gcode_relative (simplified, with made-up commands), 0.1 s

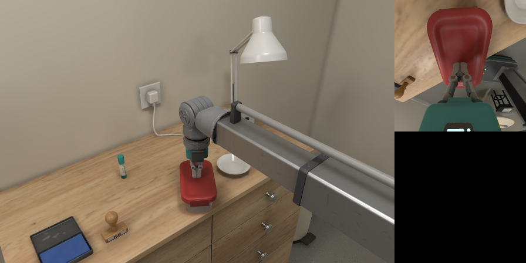R 693 -607 985, 1 0 -100, -98 -20 -1, 0. Camera 601 68 1549, 11 -84 -53, -99 -13 -1

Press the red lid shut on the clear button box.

G91 G1 X-0.6 Y0.4 Z-3.8 A0.0 B0.0 C0.0 S0.2
